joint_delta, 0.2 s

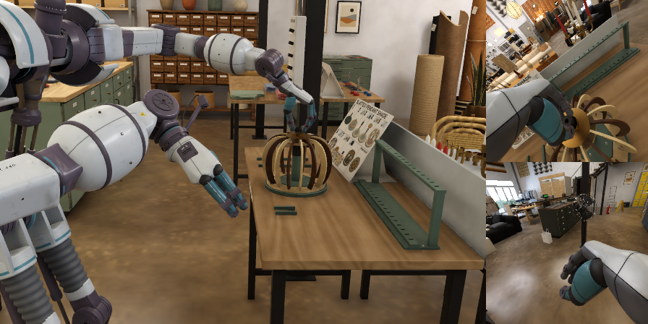R joints 61 56 -59 137 18 -104 136, 607 -224 1063, 53 26 -81, 44 -90 0, 15, tips 21 40 154, 33 75 155, 9 75 155. L joints 108 86 -101 102 67 -51 36, 649 598 1053, -1 1 -100, -98 -18 1, 19, tips 21 -38 153, 34 -77 155, 9 -78 154. Torso joints 531. Base. Camera 827 -1150 1437, -20 94 -29, 98 22 2

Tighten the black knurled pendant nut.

R500500500500500500500499t500500500i500500500 L489504511459660554235486t501490497i499507498m500504499 B500500500
